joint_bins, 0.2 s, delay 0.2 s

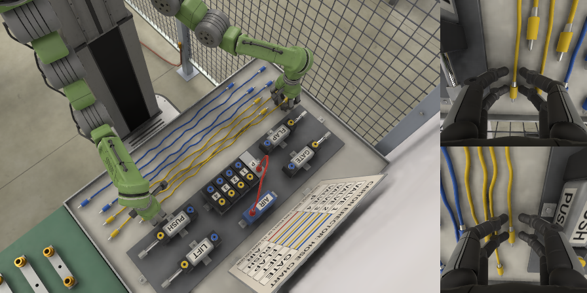R joints 10 17 16 76 57 -142 42, 545 -269 21, 0 3 -100, 100 8 0, 16, tips 18 -16 146, 18 16 146, -18 16 147, -18 -16 146. L joints 20 10 42 49 45 -125 24, 543 362 15, 0 -2 -100, -100 -1 0, 16, tips 18 16 146, 18 -16 147, -18 -16 146, -18 16 146. Torso joints 752. Base. Camera 881 -294 1159, -29 28 -91, 67 74 1

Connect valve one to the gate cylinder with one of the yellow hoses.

128 129 126 127 125 132 125 32 128 128 128 128 128 128 128 128 128 128 128 129 128 128 128 128 128 128 128 34 128 128 128 128 128 128 128 128 128 128 128 128 128 128 128 128
